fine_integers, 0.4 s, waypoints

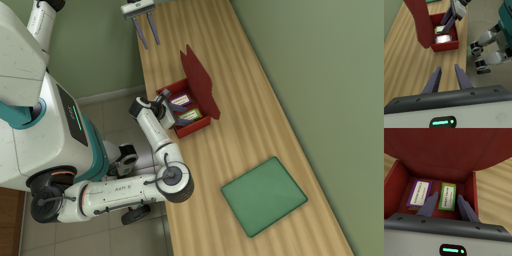R 506 -52 895, 64 -1 -77, -2 -100 0, 62. L 506 270 1036, -1 -57 -82, -100 2 0, 44. Base. Camera 353 -449 1685, 17 39 -91, 89 -46 -3
50628,-5219,89467,29459,-307,10695,6240,50605,27006,103570,18610,-18916,5834,4363,0,0,0

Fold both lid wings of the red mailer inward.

50454,-6687,99330,29524,5167,8508,4040,52732,22898,106488,19814,-20152,4000,3963,1,0,0
